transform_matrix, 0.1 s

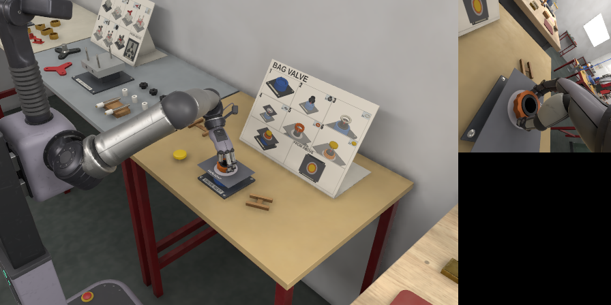R 484 -224 918, 1 0 -100, -31 -95 -1, 49, tips 11 8 105, 21 69 105, 5 70 105, -8 34 50. Base. Camera -224 -1060 1766, 53 61 -59, 75 -66 -1
matrix: 0.950 -0.313 0.005 0.484 -0.313 -0.950 0.004 -0.224 0.004 -0.005 -1.000 0.918; gripper: 0.049; thumb: 0.011 0.008 0.105; index: 0.021 0.069 0.105; middle: 0.005 0.070 0.105; ring: -0.008 0.034 0.050
base: 0.000 0.000 0.000

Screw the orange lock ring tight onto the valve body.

matrix: 0.555 -0.832 -0.002 0.484 -0.832 -0.555 -0.004 -0.223 0.002 0.003 -1.000 0.914; gripper: 0.034; thumb: 0.014 0.029 0.102; index: 0.019 0.058 0.104; middle: 0.005 0.059 0.103; ring: -0.008 0.034 0.049
